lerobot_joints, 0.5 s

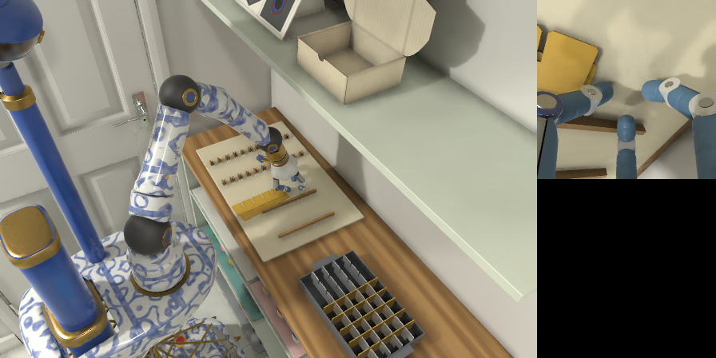R joints -36 38 -33 111 40 20 -15, 574 66 32, 35 -4 -94, 93 -15 35, 31, tips 0 -22 146, 21 12 147, -21 12 147. Torso joints 539. Base. Camera -97 -723 1126, 41 57 -72, 80 -60 -1
{"j1.pos": -36.5, "j2.pos": 38.1, "j3.pos": -33.0, "j4.pos": 111.1, "j5.pos": 40.4, "j6.pos": 19.9, "j7.pos": -14.7, "grip.pos": 22, "thumb_x.pos": 0.0, "thumb_y.pos": -22.0, "thumb_z.pos": 146.4, "index_x.pos": 20.8, "index_y.pos": 12.1, "index_z.pos": 146.7, "middle_x.pos": -20.9, "middle_y.pos": 12.1, "middle_z.pos": 146.8, "t1.pos": 539.3, "forward.pos": 0.0, "left.pos": 0.0, "turn_left.pos": 0.0}

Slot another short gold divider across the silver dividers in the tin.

{"j1.pos": -38.4, "j2.pos": 33.9, "j3.pos": -32.0, "j4.pos": 118.8, "j5.pos": 40.7, "j6.pos": 15.4, "j7.pos": -15.1, "grip.pos": 24, "thumb_x.pos": 0.0, "thumb_y.pos": -27.7, "thumb_z.pos": 147.5, "index_x.pos": 21.0, "index_y.pos": 12.6, "index_z.pos": 146.3, "middle_x.pos": -21.6, "middle_y.pos": 11.9, "middle_z.pos": 146.4, "t1.pos": 539.3, "forward.pos": -0.1, "left.pos": -0.1, "turn_left.pos": 0.0}
